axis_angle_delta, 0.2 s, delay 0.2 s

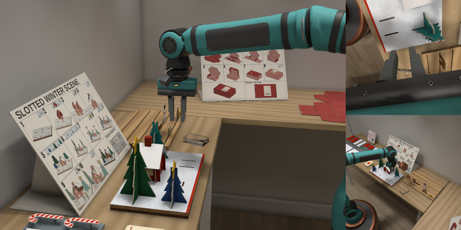R 564 -56 158, -1 1 -100, 97 24 0, 22. Base. Camera 104 933 548, 41 -85 -33, -90 -43 0

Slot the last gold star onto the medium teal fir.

position: 4.5 -10.9 -1.4; rotation: -0.97 -0.22 -0.09 0.5
base: 0.0 0.0 0.0
